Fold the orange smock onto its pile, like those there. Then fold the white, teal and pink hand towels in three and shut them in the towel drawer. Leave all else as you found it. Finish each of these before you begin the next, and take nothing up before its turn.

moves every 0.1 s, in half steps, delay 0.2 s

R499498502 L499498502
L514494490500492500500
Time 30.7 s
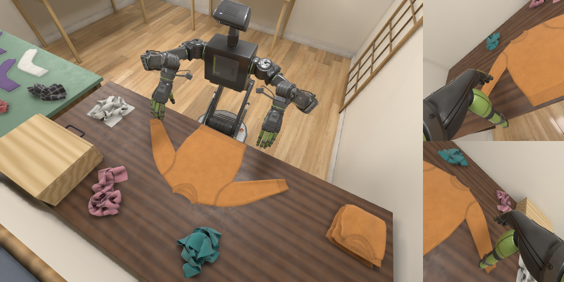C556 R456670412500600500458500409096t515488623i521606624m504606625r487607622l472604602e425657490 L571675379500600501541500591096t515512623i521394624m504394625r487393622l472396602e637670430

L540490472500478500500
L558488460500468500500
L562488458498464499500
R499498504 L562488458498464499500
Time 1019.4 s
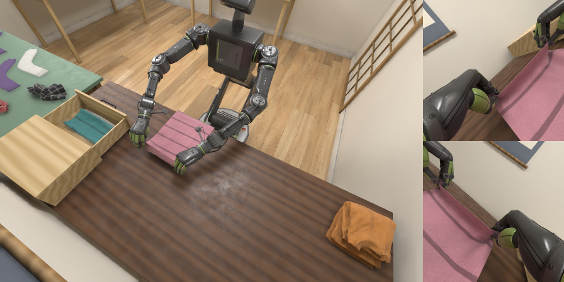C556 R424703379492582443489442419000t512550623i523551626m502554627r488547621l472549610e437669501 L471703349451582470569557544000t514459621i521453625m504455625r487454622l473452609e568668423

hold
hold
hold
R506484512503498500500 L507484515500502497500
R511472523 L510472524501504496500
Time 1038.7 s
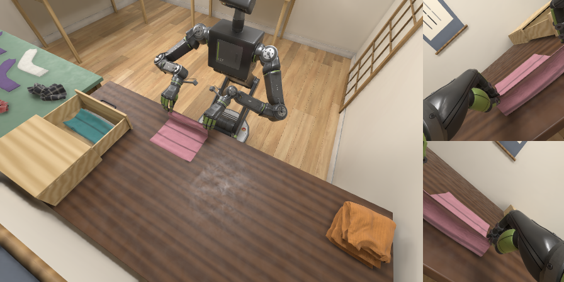C556 R452697435483591461466458416000t513541622i521546624m504546625r487547622l472549609e429689534 L502697407473591468559542569000t514464625i521455624m504454625r487453622l472451609e601688428

R482490470519498494500 L483490468514504488500t502477491i497510495
R482492470517498493500 L483492468515504486500i499512495m500506497
R482496470517496493500 L483494468515502486500t503476490
R481496469519496494500 L482496467514502488500t504475489i500514494
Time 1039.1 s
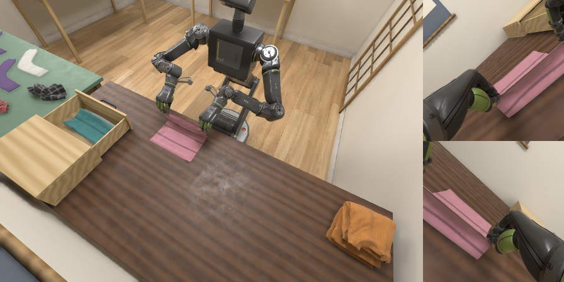C556 R449695429489596473466471411000t513541622i521546624m503547625r487547622l472549609e429684527 L499695402481596478563529572000t515463624i520453624m505454625r487453622l472451609e596684426

R482502467519498494500 L482502467514502488500t504474488m500507496
R480508466519498494500 L483508466513502485500t504473488i500515493
R478514465519498494500 L483512466513502485500t504472487
R478516465518498496500 L481516464514502488500t504471486i499515492
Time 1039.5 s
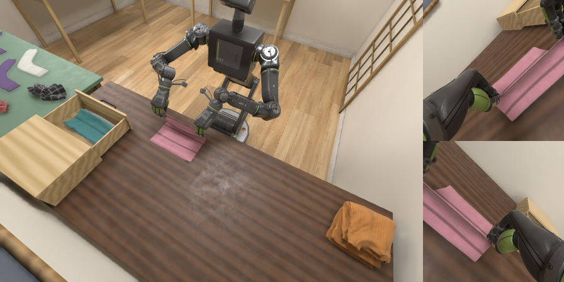C556 R445695422495599486467486407000t513542622i521546624m503547625r487547622l472549609e430679518 L495695395490599490567514573000t514462624i519453624m504454625r487453622l472451609e588679423

R480518466518498496500 L481520464514502488500t504470486i498516492
R479520468518496496500 L481520464512502487500t504470485m502506496
R481522469516496494500 L483522466512502487500t504469485i497517491m502507496
R481526469515498496500 L483526466511502488500t504469484i498519491
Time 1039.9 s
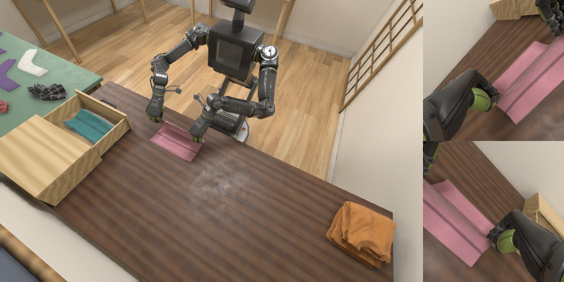C556 R441698415500600501469501405000t512542622i521546624m503547626r487547622l472549609e434675509 L491699388500600501569499572000t515461624i521453625m503455624r487453622l472451609e579674422

R481528469515498496500 L484528467508502489500t504468483
R482528470514498498500 L485530470508502489500t504467482i497519490m501508495
R481530472514498498500 L483532468508502489500t505466482i497520490m501509495
R481530472514498498500 L483530468508502489500t505465481
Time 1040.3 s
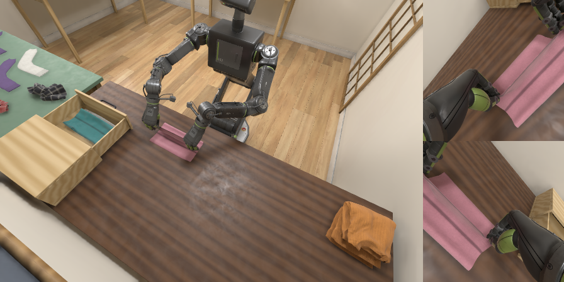C556 R438704408504599513472514405000t512542622i521546624m503547626r487547622l472549609e439671499 L487704381509599510570486570000t515461624i521453625m504455625r487453622l472451609e568670423

R485522480510498500500 L491522479506502492500t505465480i497521489
R493510493504498501500 L500510490t505464479
L504502498498500499500t505463479i496522488m502509495
Lt505462478
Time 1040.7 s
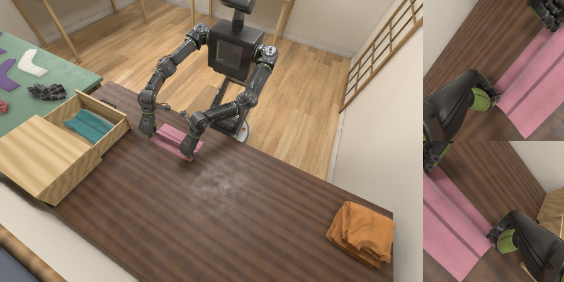C556 R434710402507597524474524407000t512543622i521546624m503547626r487547622l472549609e448665488 L483710375517597518570475567000t515460624i521453625m503456624r487453622l472451609e554663427

Lt506461477i496523487m502509494
hold
hold
R498500503499500502500 L504502498
R494502498496498502500 L503504495497500500500
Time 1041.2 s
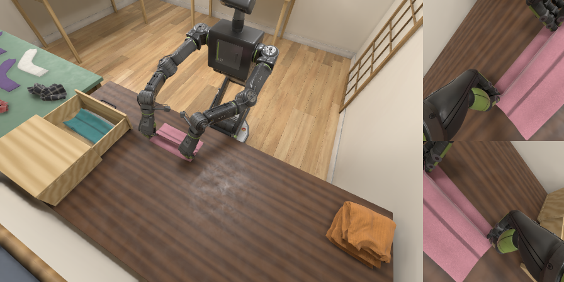C556 R434710402506597524474524406000t512543622i521546624m503547626r487547622l472549609e448665488 L483710375517597517570476568000t516459624i522452625m504456624r487453622l472451609e554663427

R491504496494498501500 L503504492496502502500
R491504496494496501500 L503504492495502504500t505462477
R494504498496498502500 L505502493
L505502496
